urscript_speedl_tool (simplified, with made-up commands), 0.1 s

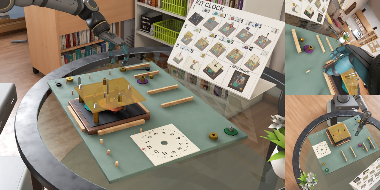R -71 538 1203, 11 98 -16, 84 -17 -52, 38, tips 13 14 104, 20 65 105, 5 65 105. Base. Camera 649, 1 49 87, 100 -3 0

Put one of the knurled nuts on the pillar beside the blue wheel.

speedl(in_tool([0.202, -0.103, 0.058, 0.28, 0.07, -0.11]), a=5)
rq_move(136)
set_thumb([0.000, 0.000, 0.000])
set_index([0.000, 0.000, 0.000])
set_middle([0.000, 0.000, 0.000])
set_base([0.000, 0.000, 0.00])
